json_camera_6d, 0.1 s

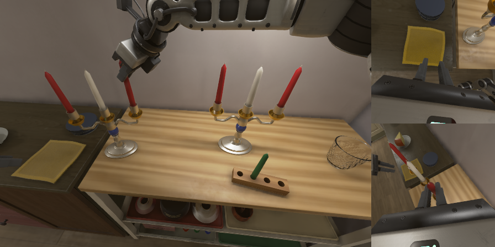R -164 -131 408, -64 33 69, 40 -62 67, 12. L -484 103 418, 15 24 96, 96 18 -20, 26. Base. Head -5 43. Camera 484, 0 -74 -68
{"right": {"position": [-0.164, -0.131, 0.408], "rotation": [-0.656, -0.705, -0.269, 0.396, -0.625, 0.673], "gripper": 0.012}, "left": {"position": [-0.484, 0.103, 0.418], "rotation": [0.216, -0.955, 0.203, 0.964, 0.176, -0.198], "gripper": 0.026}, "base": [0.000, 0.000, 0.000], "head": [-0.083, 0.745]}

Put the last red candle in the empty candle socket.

{"right": {"position": [-0.164, -0.120, 0.420], "rotation": [-0.661, -0.703, -0.263, 0.395, -0.624, 0.674], "gripper": 0.000}, "left": {"position": [-0.484, 0.103, 0.419], "rotation": [0.216, -0.955, 0.204, 0.964, 0.176, -0.198], "gripper": 0.026}, "base": [0.000, 0.000, 0.000], "head": [-0.083, 0.745]}
